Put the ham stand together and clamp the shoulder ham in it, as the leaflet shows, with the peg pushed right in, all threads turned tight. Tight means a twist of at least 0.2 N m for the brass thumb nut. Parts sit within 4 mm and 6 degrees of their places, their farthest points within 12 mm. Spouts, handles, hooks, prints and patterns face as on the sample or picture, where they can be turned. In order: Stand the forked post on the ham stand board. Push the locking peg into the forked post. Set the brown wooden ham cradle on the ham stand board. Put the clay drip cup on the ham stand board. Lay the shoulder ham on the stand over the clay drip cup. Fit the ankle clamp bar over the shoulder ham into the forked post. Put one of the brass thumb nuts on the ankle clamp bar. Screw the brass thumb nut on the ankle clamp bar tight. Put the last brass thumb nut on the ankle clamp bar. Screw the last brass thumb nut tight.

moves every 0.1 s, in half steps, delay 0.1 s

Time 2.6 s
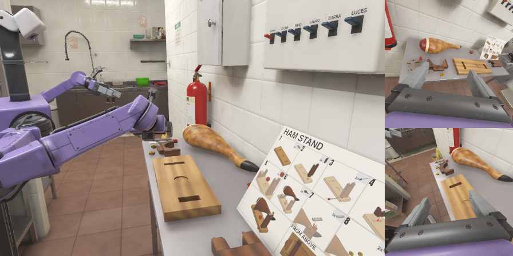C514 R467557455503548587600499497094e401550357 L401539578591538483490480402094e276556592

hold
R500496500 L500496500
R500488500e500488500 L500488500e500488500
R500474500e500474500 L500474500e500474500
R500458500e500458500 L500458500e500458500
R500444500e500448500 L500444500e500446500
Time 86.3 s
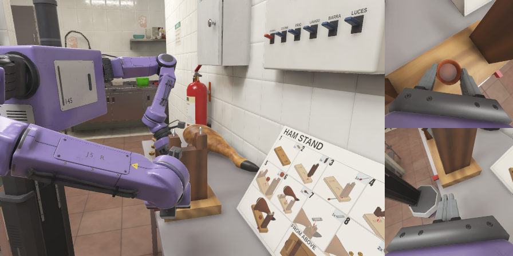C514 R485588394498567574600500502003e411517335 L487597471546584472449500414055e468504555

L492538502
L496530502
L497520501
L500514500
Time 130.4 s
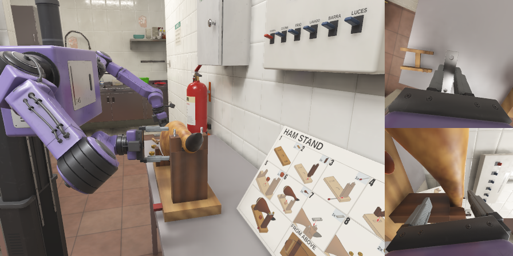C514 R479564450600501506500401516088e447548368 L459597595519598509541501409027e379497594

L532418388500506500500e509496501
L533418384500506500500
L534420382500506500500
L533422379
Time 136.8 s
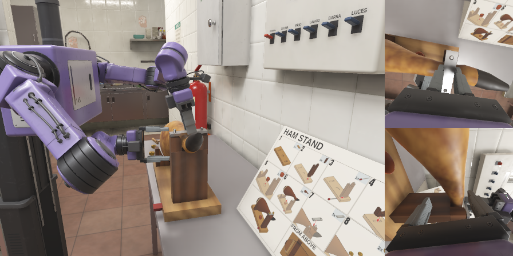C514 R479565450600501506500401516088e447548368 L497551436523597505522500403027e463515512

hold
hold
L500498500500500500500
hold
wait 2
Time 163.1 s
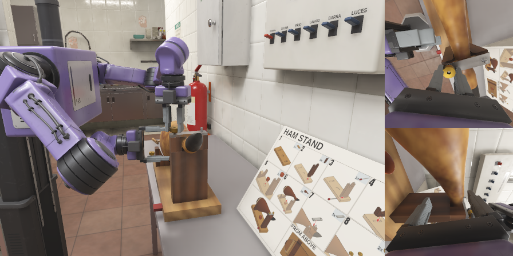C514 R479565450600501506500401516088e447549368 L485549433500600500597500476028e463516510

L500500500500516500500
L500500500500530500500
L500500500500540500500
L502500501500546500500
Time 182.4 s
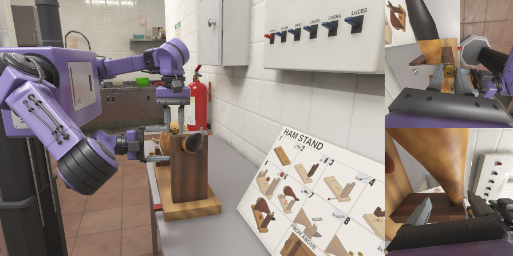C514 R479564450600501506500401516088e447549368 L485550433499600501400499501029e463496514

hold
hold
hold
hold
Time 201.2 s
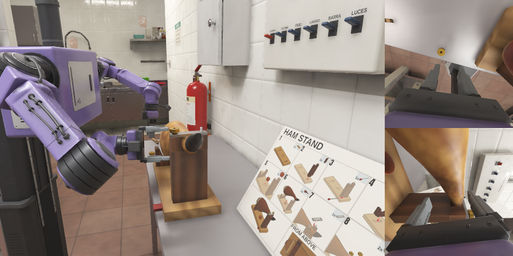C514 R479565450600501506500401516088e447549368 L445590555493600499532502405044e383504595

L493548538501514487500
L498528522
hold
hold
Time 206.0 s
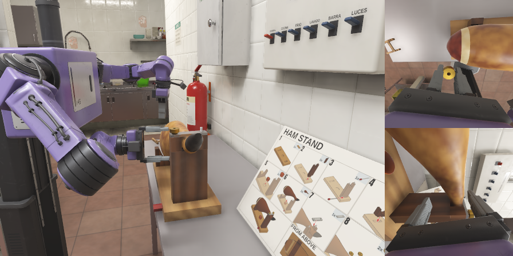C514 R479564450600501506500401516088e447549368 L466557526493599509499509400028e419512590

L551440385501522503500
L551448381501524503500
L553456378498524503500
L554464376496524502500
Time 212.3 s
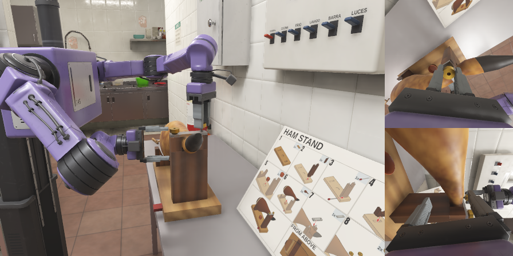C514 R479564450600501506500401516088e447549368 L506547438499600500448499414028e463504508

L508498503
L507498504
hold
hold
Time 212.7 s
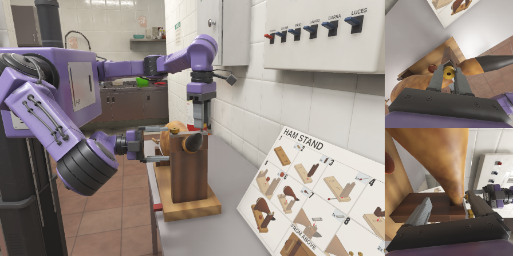C514 R479564450600501506500401516088e447549367 L506547438499600499448499414028e463504509

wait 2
L503500499
L498502499500500500500
L498506499
L498510499
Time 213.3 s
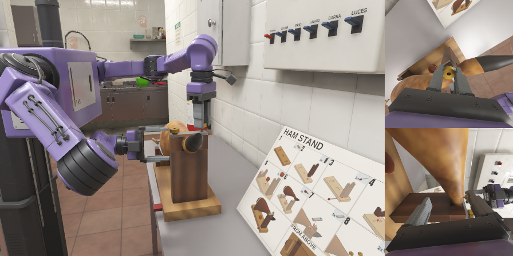C514 R479564450600501506500401516088e447549367 L506547438499600499448499414028e463504509

L498512499
L498512499
L500512500499500497500
L500512500
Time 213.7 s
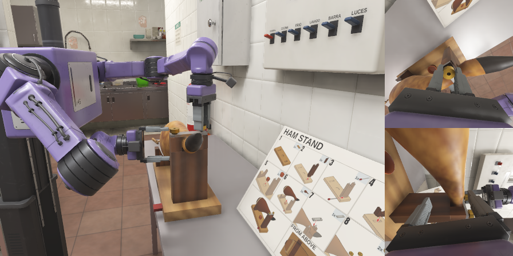C514 R479565450600501506500401516088e447549368 L506549438499600499448499414028e463505509

L500500500500500500500
hold
hold
hold
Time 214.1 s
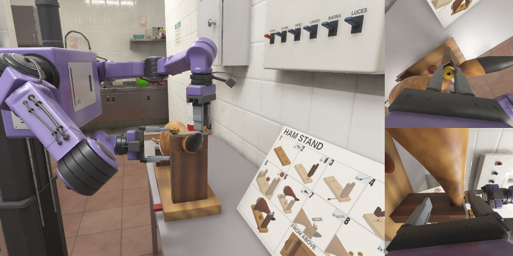C514 R479565450600501506500401516088e447549368 L506549438500600499448499414028e463505510

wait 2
L498500499501524498500
L498500499501550498500
L498500499502588501500
L498500499502616501500
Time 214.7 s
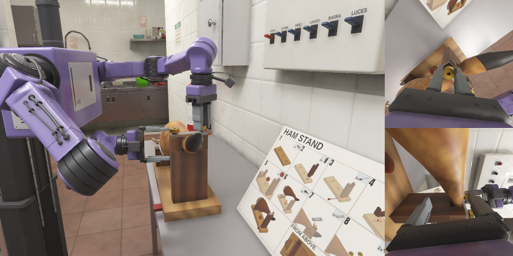C514 R479565450600501506500401516088e447549368 L506549438499600499436499423028e463505510

L497500501502638501500
L497500501503642499500
L497500501501628498500
L499500502501598498500
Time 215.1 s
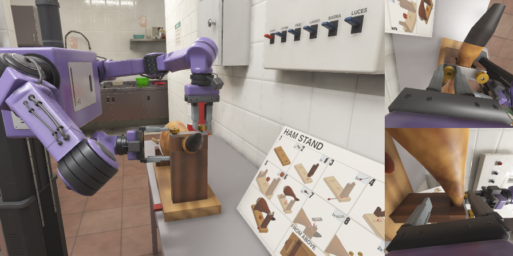C514 R479565450600501506500401516088e447549368 L505549438499600500403499474028e463501510

L500500500501542498500
L500500500501486498510
L500500500501428498509
L500500500499388497500e503520502
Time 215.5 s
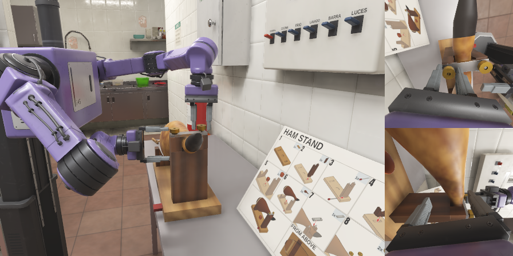C514 R479565450600501506500401516088e447549368 L505549438499600500400499505038e463500509

L502500501499364497500
L501500503499354497500
L501498503501350498500
L499500502501348498500
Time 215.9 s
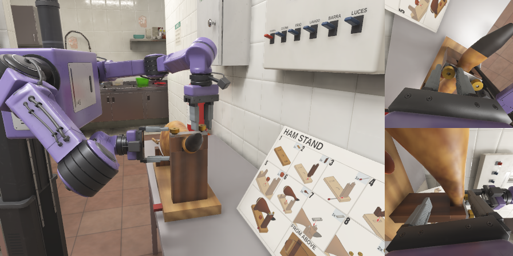C514 R479565450600501506500401516088e447550367 L505549438500600500421500439037e463503510

L500500500500348500500
L500500500500348500500e501526494
L500500500500350500500
L500500500500350500500
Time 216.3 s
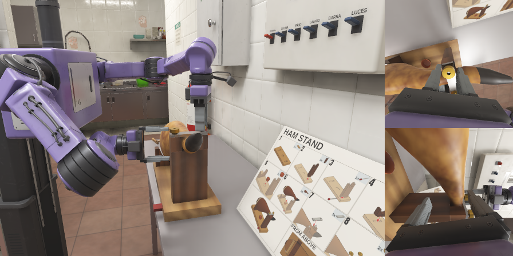C514 R479564450600501506500401516088e447550367 L505549438500600500491500400037e463506510

L500502500500350500500
L500500500501350498500
L500500500500348500500
L498500499500348500500
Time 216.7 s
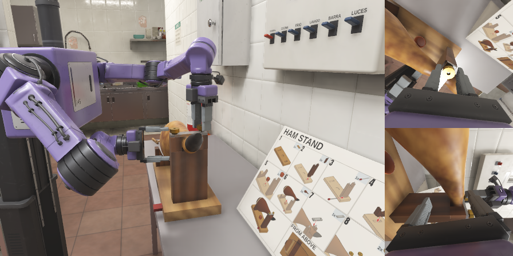C514 R479565450600501506500401516088e447549368 L506549438500600500566500425037e463510509

L500500500500348500500e495532490
L500500500500354500500
L499500502500372500500
L500500500500402500500
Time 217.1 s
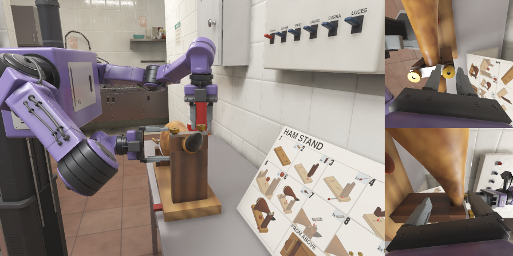C514 R479565450600501506500401516088e447549368 L506549438500600500600500497037e463514507

L500500500500458500500
L500500500500514500484
L500500500500574500500
L499500502500614500500
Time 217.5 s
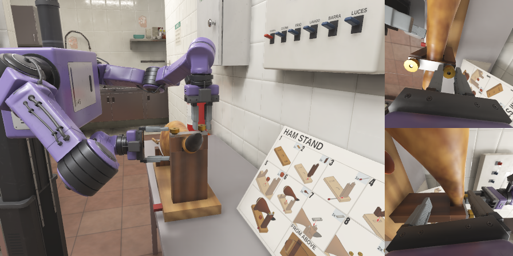C514 R479565450600501506500401516088e447549367 L505549438500600500598500519028e462516506

L499500502500638500500
L499500502500646500500
L500500500500650500490
L500500500501650498500
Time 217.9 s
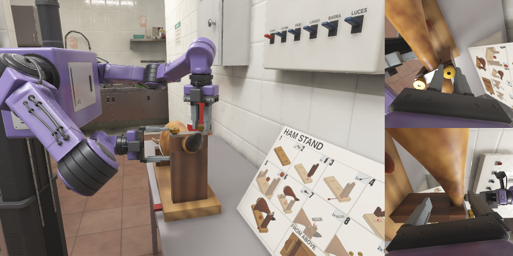C514 R479565450600501506500401516088e447549367 L505549438500600500587500450027e463513508

L500500500501650498500
L502500501501650498500
L502500501500650500500
L503500499500652500500e500478504
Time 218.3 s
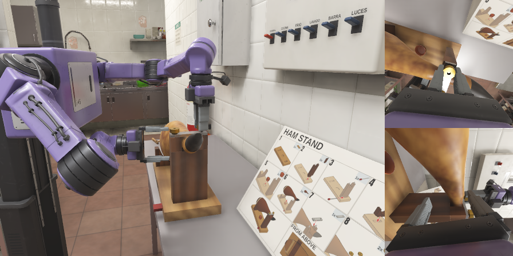C514 R479565450600501506500401516088e447549367 L505549438500600500523500403027e463508509

L503500499500652500500
L501500498500652500500
L501500498500650500500
L501500498500650500500
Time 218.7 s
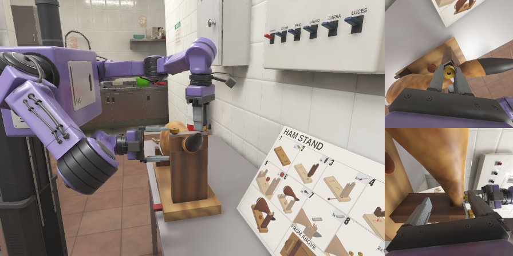C514 R479564450600501506500401516088e447549368 L505549438500600500444500417027e463504510

L501500498500650500500e498482503
L501500498500648500500
L501500498500628500500
L501500498500602500500
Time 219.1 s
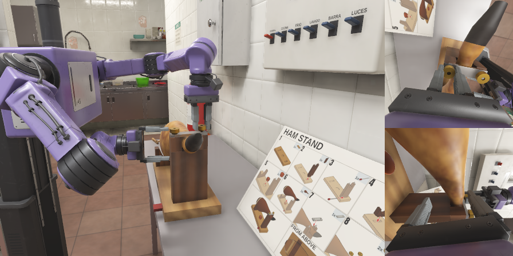C514 R479565450600501506500401516088e447549368 L505549438500600501401500483027e463501510

L501500498500566500500
hold
hold
hold
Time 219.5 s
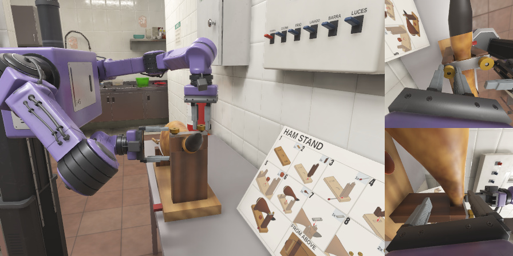C514 R479564450600501506500401516088e447549368 L505549438500600501402500520027e463499510

hold
hold
L499500497500476500510
L499500497500450500500
L499500497500412500500
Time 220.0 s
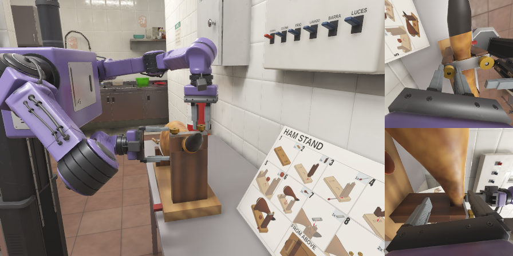C514 R479565450600501506500401516088e447549367 L505549438500600501402500519036e463499510

L500500500498382499500e503522502
L499500502499362497500
L499500502499352497500
L501500503500350500500
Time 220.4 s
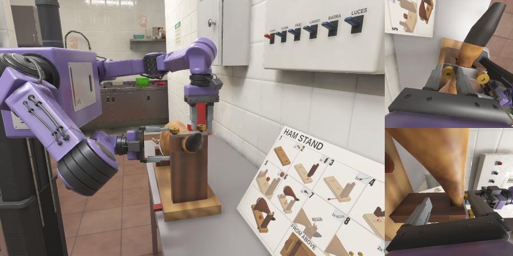C514 R479565450600501506500401516088e447549367 L505549438500600500406500465037e463502510

L500500500500350500500
L500500500500350500500
L500500500500350500500
L500500500500348500500
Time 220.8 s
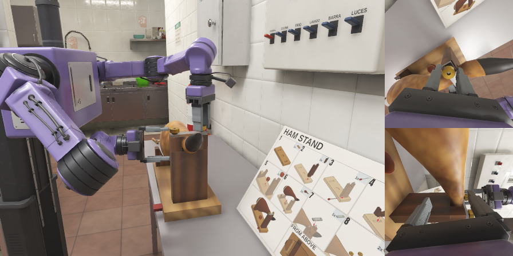C514 R479565450600501506500401516088e447549368 L505549438500600500461500408037e463505510

Re500500500 L500500500500348500500e500528493
L500500500501348498500
L500500500501354498500
L500500500501380498500
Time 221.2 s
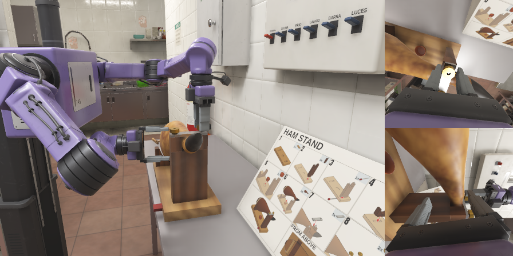C514 R479565450600501506500401516088e447549368 L505549438500600500541500409037e463509509

L500500500500410500500
L500500500500434500500
L500500500500444500500
L500500500500448500500
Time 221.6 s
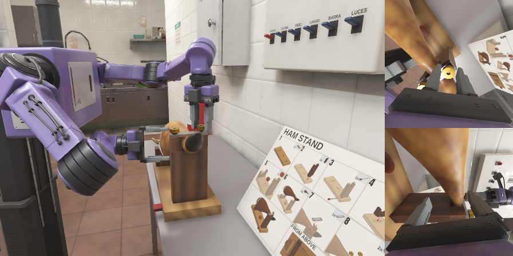C514 R479565450600501506500401516088e447549368 L506549438500600501584500446037e463511508

L500500500500450500500
L497500501500452500500
L497500501500452500500
L500500500500452500500
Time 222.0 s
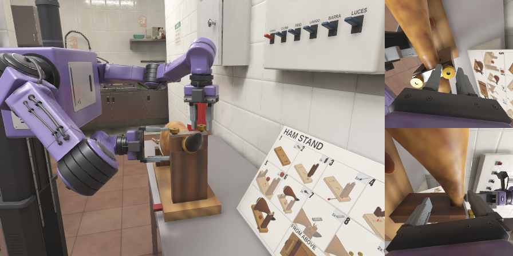C514 R479565450600501506500401516088e447549368 L506549438500600501596500472037e463513507

L500500500500450500500
L500500500500450500500
L498500499500448500500
L500500500500442500500
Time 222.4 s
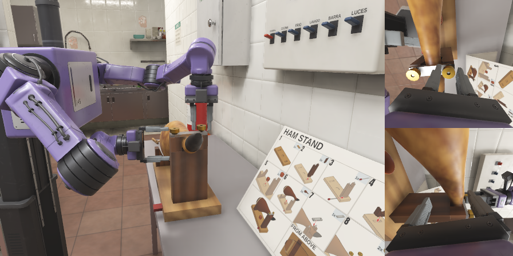C514 R479565450600501506500401516088e447549368 L505549438500600501600500499037e463514507

L500500500500444500500
L500498500500476500500
L500500500500520500484
L500500500500574500500
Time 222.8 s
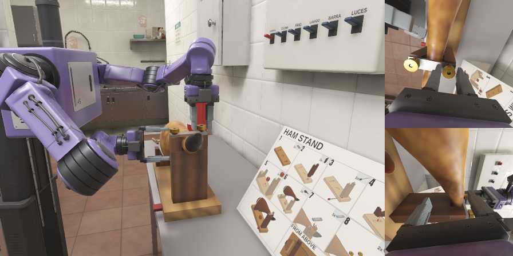C514 R479565450600501506500401516088e447549368 L505549438500600500596500526037e462515506

L499500502500612500500e502490508
L499500502500636500500
L500500500500642500500
L502500501500620500490
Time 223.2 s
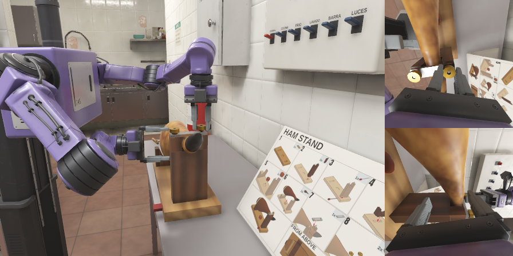C514 R479565450600501506500401516088e447549368 L505549438500600500598500478029e463514507

L502500501500592500500
L502500501500566500500
L502500501500556500500
L502500501500552500500
